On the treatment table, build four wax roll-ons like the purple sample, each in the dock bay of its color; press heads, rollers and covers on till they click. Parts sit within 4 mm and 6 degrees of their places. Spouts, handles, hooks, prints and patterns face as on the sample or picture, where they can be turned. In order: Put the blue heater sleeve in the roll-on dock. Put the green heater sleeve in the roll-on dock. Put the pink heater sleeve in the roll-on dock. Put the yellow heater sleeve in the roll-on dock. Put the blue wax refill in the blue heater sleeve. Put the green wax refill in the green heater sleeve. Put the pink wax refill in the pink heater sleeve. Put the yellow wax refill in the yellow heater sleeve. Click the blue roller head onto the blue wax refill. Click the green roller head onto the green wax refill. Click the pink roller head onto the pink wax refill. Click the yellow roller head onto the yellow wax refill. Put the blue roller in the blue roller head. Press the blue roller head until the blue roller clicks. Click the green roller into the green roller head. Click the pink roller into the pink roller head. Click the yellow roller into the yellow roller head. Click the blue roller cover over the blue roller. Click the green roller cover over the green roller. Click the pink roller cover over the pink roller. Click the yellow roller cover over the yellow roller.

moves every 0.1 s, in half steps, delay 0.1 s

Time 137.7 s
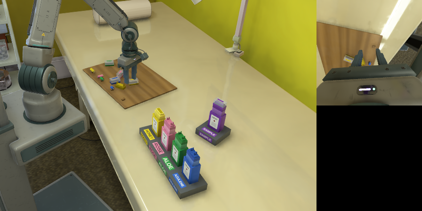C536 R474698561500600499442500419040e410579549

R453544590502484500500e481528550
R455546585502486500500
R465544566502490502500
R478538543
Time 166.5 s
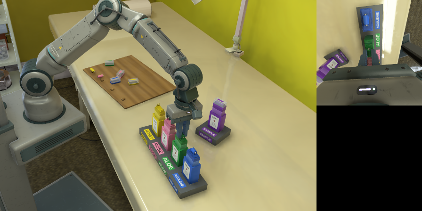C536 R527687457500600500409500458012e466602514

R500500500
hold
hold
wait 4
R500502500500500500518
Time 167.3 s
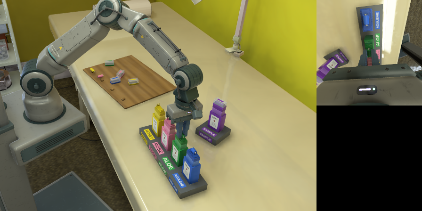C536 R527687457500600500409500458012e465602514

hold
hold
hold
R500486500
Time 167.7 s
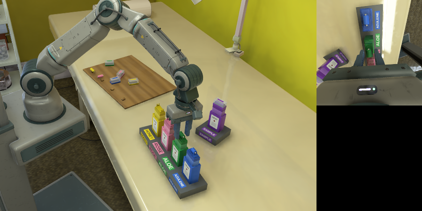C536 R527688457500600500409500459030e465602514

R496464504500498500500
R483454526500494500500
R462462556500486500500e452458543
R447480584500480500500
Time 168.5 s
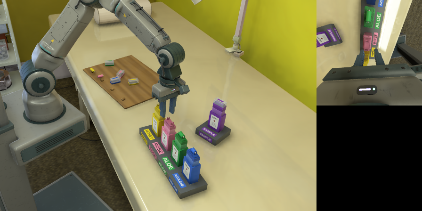C536 R513680480501600500421500439030e448588526

R438506597500466502500
R440508595500468502500
R440508595500468502500
R440510595500466500500
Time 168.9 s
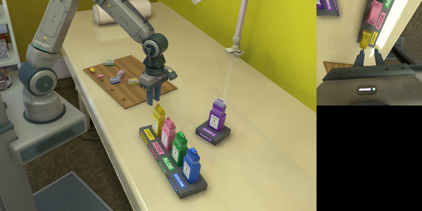C536 R500682500500600500438500422030e432579530

R440512595500466500500e436478499
R440516595500466502500
R440516597500466502500
R440518595500466500500
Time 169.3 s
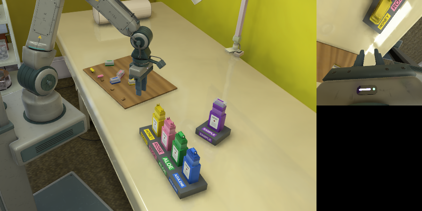C536 R489684517500600499456500410030e418574529

R438520595502466500500
R440522595502466502500
R442524595500468502500
R442526593500468500500
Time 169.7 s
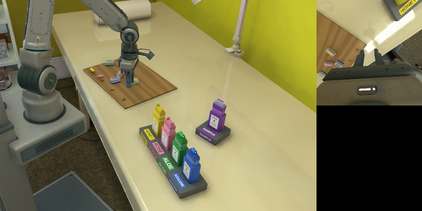C536 R475689539500600500483500402030e410572528

R440528593500466500500
R442530593502466500500
R442532593502468500500
R440534593500468500500e485514550
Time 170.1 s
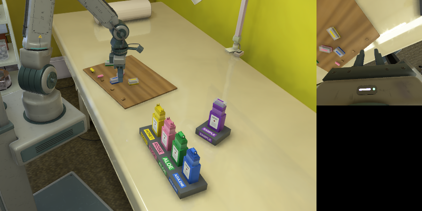C536 R463695559500600500506500400030e407573532

R442536593500468502500
R442536593500468502500
R443536591502468500500
R441534591502468500500
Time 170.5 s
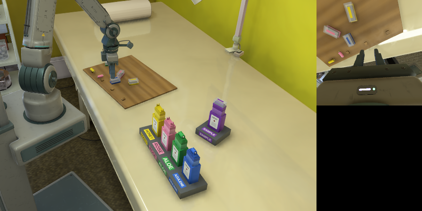C536 R451702578500600499529499404030e404576543

R441536591500468500500
R443536591500470500500
R443538591502474500500
R450538578502480502500
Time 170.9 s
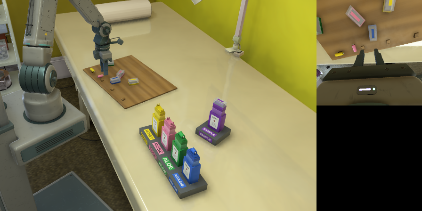C536 R439710597500600499549499413030e402582555

R466538554502486502500
R481530530
R493514511500498500500
hold
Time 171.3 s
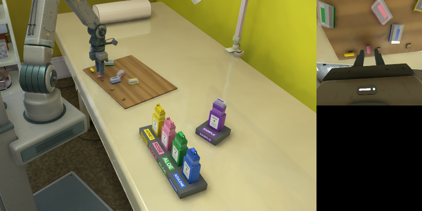C536 R433717607500600500556500417030e400587564

hold
hold
R500500500
R500502500
R500518500
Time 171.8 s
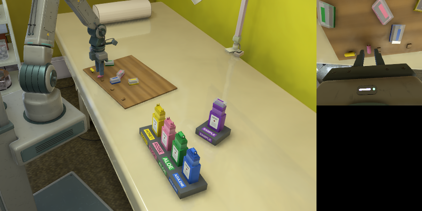C536 R433717607500600500557500418030e400588565

R502532500
R502532500
R500520500
hold
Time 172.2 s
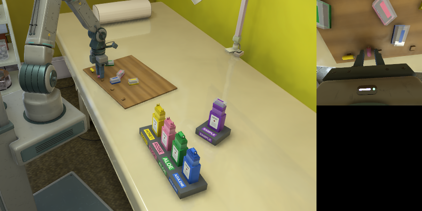C536 R433722607500600499557500418030e402590568

hold
hold
R500500500500500500478
hold
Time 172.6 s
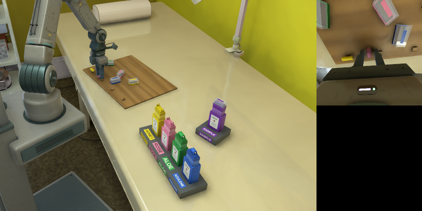C536 R433723607500600500557500418030e402591568

hold
hold
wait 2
R502476498
R507452491500502500500e483474470
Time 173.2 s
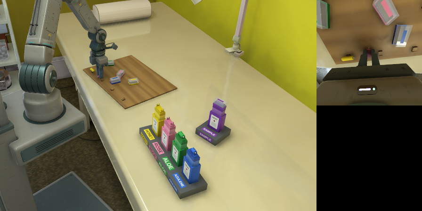C536 R433722607500600499557500418012e402591568

R522434465502508500500
R540434439500516500500
R554440420500526500500
R559450411500532500500
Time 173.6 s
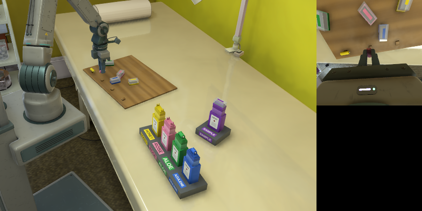C536 R439709598500600500550500413012e400584559

R559456409498534500500
R561456409498536500500
R561456409498536500500
R558456407500538500500
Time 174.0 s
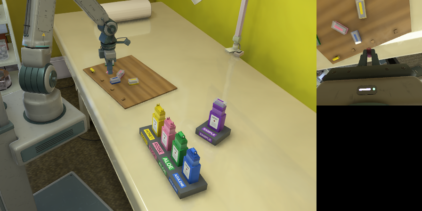C536 R451700580500600500527500404012e403577545

R559458409500538500500
R561460409498536500500
R563462409498536500500
R562464407500538498500
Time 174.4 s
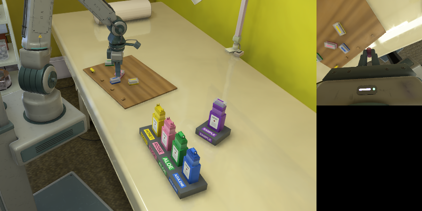C536 R461692563500600500504500400012e405573533

R562468405500538498500e507494475
R560470405498538500500
R562474407498538500500
R564476405500538500500
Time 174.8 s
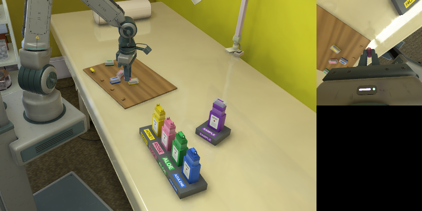C536 R474685544500600500477500403012e407571527

R564478405500538500500
R564480405498540500500
R564484405498540498500
R564488403500540498500
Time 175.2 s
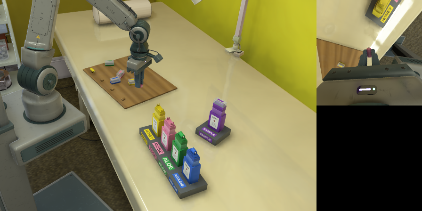C536 R489680521500600500447500415012e414573528

R562490403500538500500
R564490403500538500500
R564490403500538500500
R564492403500540498500e583540503
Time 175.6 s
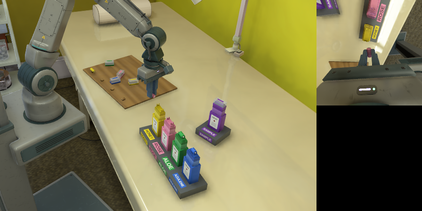C536 R502678501500600500426500433012e427578531

R564494405498536498500
R563496409498530500500
R548506424500522500500
R533514448500516498500
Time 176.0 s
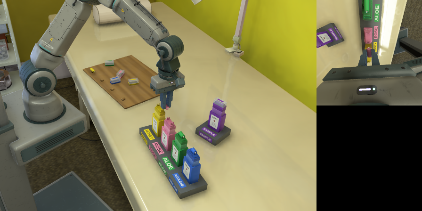C536 R514677482499600500412499453012e445586530

R516512476
R505504493
hold
hold
hold
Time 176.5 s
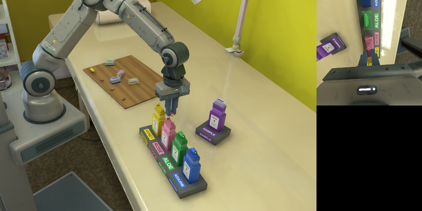C536 R517679477500600500410500457012e451590527

hold
R500512500
R500524500
R500526500
R500522500
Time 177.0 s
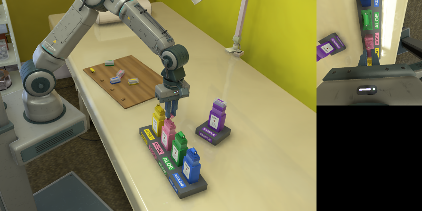C536 R517682477500600500410500457012e452591527

R500518500
R500518500
R500518500
R500520500
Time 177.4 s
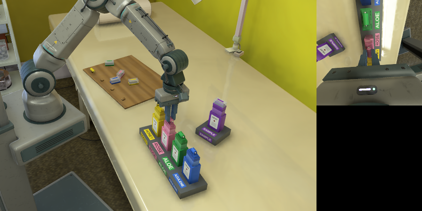C536 R517686477500600500410500457012e453592527

R500518500
R500518500
hold
hold
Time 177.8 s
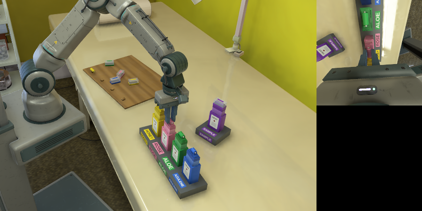C536 R517687477501600500410501457012e454593527

R500510500
R500500500
hold
hold
hold
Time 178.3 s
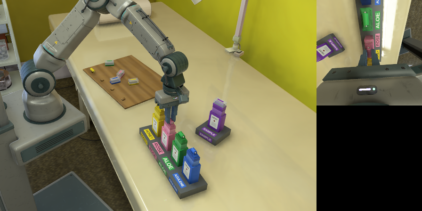C536 R518687477500600500410500457012e454593527

R500500500
R500500500500500500518
hold
hold
hold
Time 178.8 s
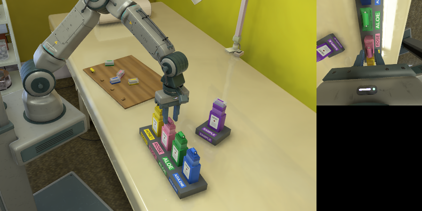C536 R517687477500600500410500457030e454593527

R498486502
R495464507
R481454528
R460462559500498500500
R441480585e424462538
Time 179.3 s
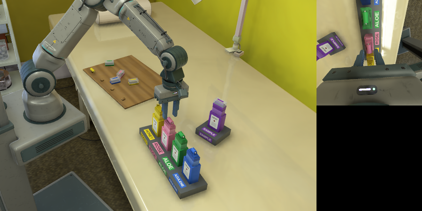C536 R517683478500600500410500457030e450590528

R434496596500496502500e420464539
R434504598500496502500e419466531
R434506598500496500500e418466521
R432508598500496500500
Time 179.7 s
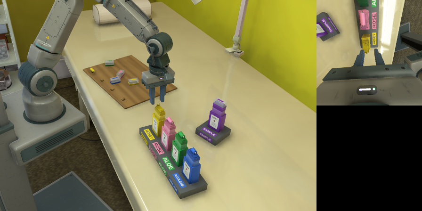C536 R505679495500600500411500455030e433582535

R432508598500496502500
R434510598502496502500
R434510598502496500500
R434512596500496500500
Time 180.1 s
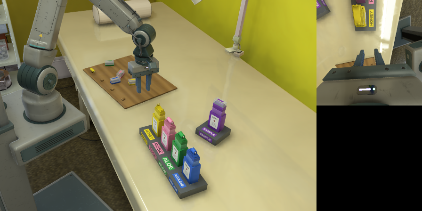C536 R490681518500600500412500452030e417576536

R434514598500496502500
R434516598500494502500e450494503
R434518596
R434520596502496500500
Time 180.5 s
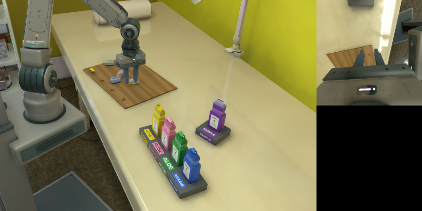C536 R478684536500600500413500450030e405573536

R436522597502496500500
R434526596500496502500
R434528598500496500500
R436530595500494500500
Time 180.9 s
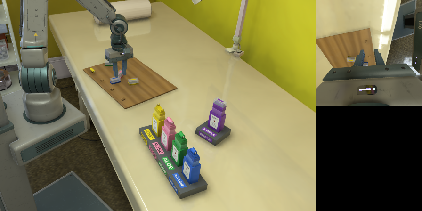C536 R463689558500600500415500447030e397574539

R436530593
R436532593502496502500e463524550
R436534593502496500500
R436536593502496500500
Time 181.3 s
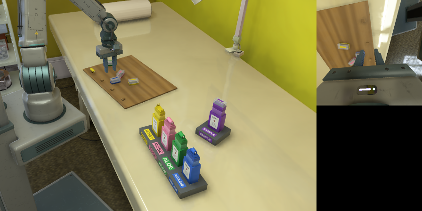C536 R449695578500600499417500444030e390578549

R438536593502496500500
R437538591500496502500
R435538591500496502500
R436538593500496500500
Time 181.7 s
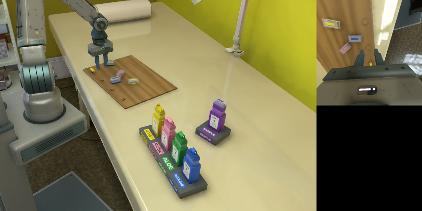C536 R437703597500600500418500442030e382585560

R437536591502496500500
R446538578
R462538556502498500500
R477530533
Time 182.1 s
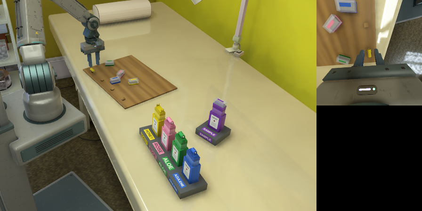C536 R424711615500600500420500440030e376594570

R491514513
R498504502
hold
hold
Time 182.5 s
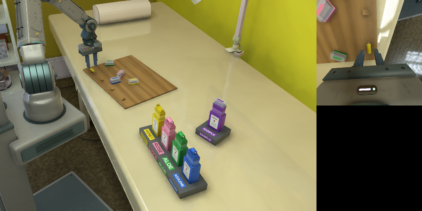C536 R421715619501600500420500440030e374597573

R504512498
R504522498
R504528498e502516516
R502524500e500516514
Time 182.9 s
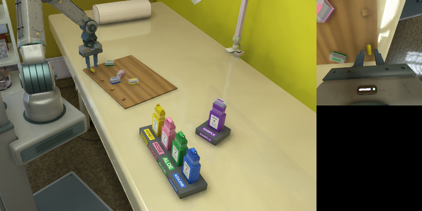C536 R421717619500600500420500440030e375598574

R502516500e501510510
R500510500e503506506
Re502502504
hold
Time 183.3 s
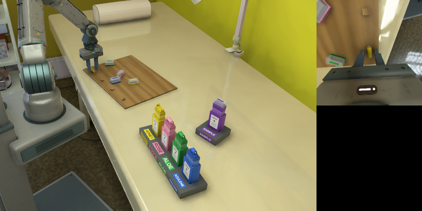C536 R422721619500600500420500440030e375600576

hold
R502500498500500502478
hold
R500498500500500500500
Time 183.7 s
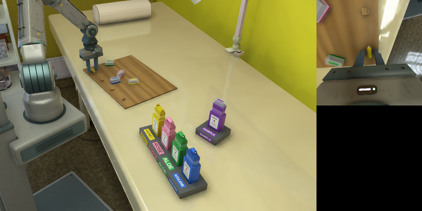C536 R422721619500600500420500440018e375600576

hold
R500500500
hold
hold
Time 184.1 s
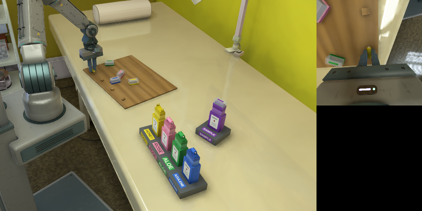C536 R422721619500600500420500440012e375600576

hold
R502478498
R505454491
R521436470
